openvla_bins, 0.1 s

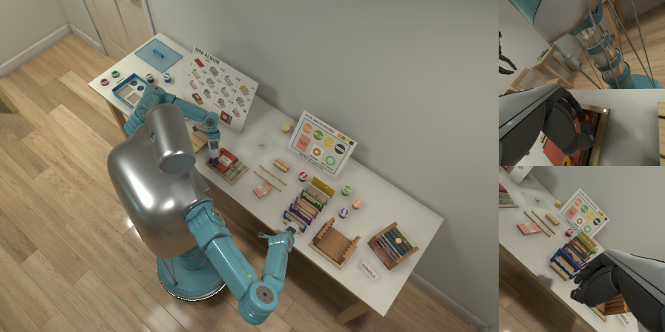R 157 290 1519, -1 49 87, 61 -69 39, 11, tips 15 33 125, 22 60 126, 4 60 125. L -176 -29 1857, -1 48 88, -19 -86 47, 10, tips 18 -29 107, 18 -65 108, 6 -44 74. Base. Camera 2438, 1 -49 -87

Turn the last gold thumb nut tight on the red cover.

128 128 128 128 128 128 31 128 128 128 128 128 128 128 128 128 128 128 128 128 109 94 27 128 128 128 128 128 128 128 128 128 128 128 128
